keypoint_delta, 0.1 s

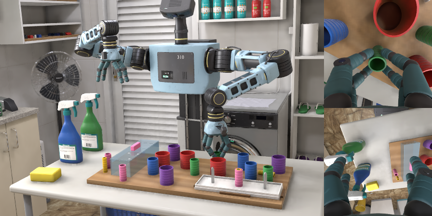R -228 246 1797, 0 100 0, 85 0 -53, 112, tips 19 -66 131, 19 66 131, -19 66 131, -19 -66 131. L 187 512 1513, 0 100 0, -97 0 -22, 12, tips 19 13 131, 19 -15 131, -19 -17 131, -19 15 131. Base. Camera 1414, -1 21 98, 100 4 0

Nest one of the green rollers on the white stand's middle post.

R500500500 L499491500505499501496499499t500499500i500502500m500501500r500498500 B500500500
